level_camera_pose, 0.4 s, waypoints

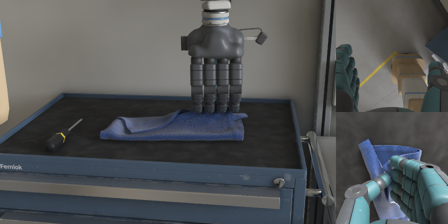R 102 335 1063, 0 100 -2, -6 -2 -100, 0, tips 0 -14 181, 43 7 184, 14 7 184, -14 7 184, -43 7 184. L -932 309 862, 0 100 0, 83 0 57, 156, tips 0 97 180, 43 -93 183, 14 -93 183, -14 -93 183, -43 -93 183. Camera 407, -1 32 95, 100 3 0
R525584516500600498494498400000t500500500i500500500m500500500r500500500l500500500 L267577465500600500583500557156t500500500i500500500m500500500r500500500l500500500

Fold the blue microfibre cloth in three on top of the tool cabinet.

R527584509500600497485498401000t500531483i500487494m500487494r500487494l500487494
